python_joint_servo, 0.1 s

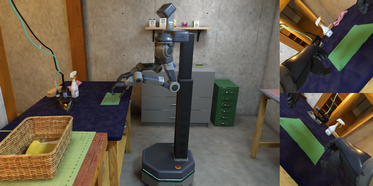R joints 74 30 -122 115 -16 -57 45, 437 -71 944, 35 1 -94, 89 32 33, 41, tips 15 19 124, 21 75 125, 4 75 125, -13 75 122, -27 77 110. L joints 36 -14 -20 116 28 -56 -46, 445 199 944, 35 -1 -94, -88 33 -34, 40, tips 15 -19 124, 21 -74 125, 4 -75 125, -13 -75 122, -27 -77 109. Torso joints 679. Base. Camera 218 1842 1511, 3 -95 -32, -100 -3 0
right.servo_j([1.289, 0.531, -2.123, 2.012, -0.275, -0.989, 0.781])
right.gripper.move(0.041)
right.move_thumb(0.015, 0.019, 0.124)
right.move_index(0.021, 0.075, 0.125)
right.move_middle(0.004, 0.075, 0.125)
right.move_ring(-0.013, 0.075, 0.122)
right.move_little(-0.027, 0.077, 0.110)
left.servo_j([0.626, -0.236, -0.343, 2.031, 0.486, -0.972, -0.803])
left.gripper.move(0.040)
left.move_thumb(0.015, -0.019, 0.124)
left.move_index(0.021, -0.074, 0.125)
left.move_middle(0.004, -0.075, 0.125)
left.move_ring(-0.013, -0.075, 0.122)
left.move_little(-0.027, -0.077, 0.109)
torso.move(0.679)
base.move(0.000, 0.000, 0.000)

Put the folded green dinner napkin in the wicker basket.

right.servo_j([1.167, 0.617, -1.974, 2.020, -0.030, -0.983, 0.619])
right.gripper.move(0.043)
right.move_thumb(0.015, 0.018, 0.124)
right.move_index(0.021, 0.076, 0.125)
right.move_middle(0.004, 0.076, 0.125)
right.move_ring(-0.013, 0.076, 0.122)
right.move_little(-0.027, 0.078, 0.110)
left.servo_j([0.602, -0.060, -0.367, 1.969, 0.504, -1.134, -0.778])
left.gripper.move(0.043)
left.move_thumb(0.015, -0.018, 0.124)
left.move_index(0.021, -0.076, 0.125)
left.move_middle(0.004, -0.077, 0.125)
left.move_ring(-0.013, -0.077, 0.122)
left.move_little(-0.027, -0.079, 0.109)
